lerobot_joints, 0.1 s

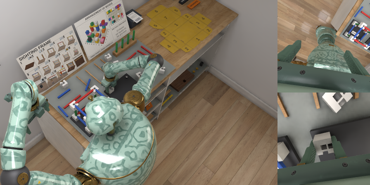R joints 87 90 -108 116 100 -78 66, 319 -454 53, 0 0 -100, -27 -96 0, 38. L joints 153 27 -97 88 -94 143 -169, 325 123 556, 0 0 -100, 0 -100 0, 110. Torso joints 377. Base. Camera -213 461 1612, 19 -53 -83, -89 -45 9
{"right_j1.pos": 86.6, "right_j2.pos": 90.3, "right_j3.pos": -108.2, "right_j4.pos": 116.2, "right_j5.pos": 99.9, "right_j6.pos": -78.2, "right_j7.pos": 66.2, "right_grip.pos": 34, "left_j1.pos": 153.2, "left_j2.pos": 27.2, "left_j3.pos": -96.7, "left_j4.pos": 87.8, "left_j5.pos": -94.0, "left_j6.pos": 143.4, "left_j7.pos": -168.8, "left_grip.pos": 100, "t1.pos": 376.8, "forward.pos": 0.0, "left.pos": 0.0, "turn_left.pos": 0.0}

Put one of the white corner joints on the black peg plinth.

{"right_j1.pos": 86.0, "right_j2.pos": 89.9, "right_j3.pos": -108.5, "right_j4.pos": 115.7, "right_j5.pos": 99.1, "right_j6.pos": -77.1, "right_j7.pos": 66.0, "right_grip.pos": 0, "left_j1.pos": 153.1, "left_j2.pos": 27.1, "left_j3.pos": -96.7, "left_j4.pos": 87.7, "left_j5.pos": -94.0, "left_j6.pos": 143.4, "left_j7.pos": -168.9, "left_grip.pos": 100, "t1.pos": 376.8, "forward.pos": 0.0, "left.pos": -0.1, "turn_left.pos": 0.0}
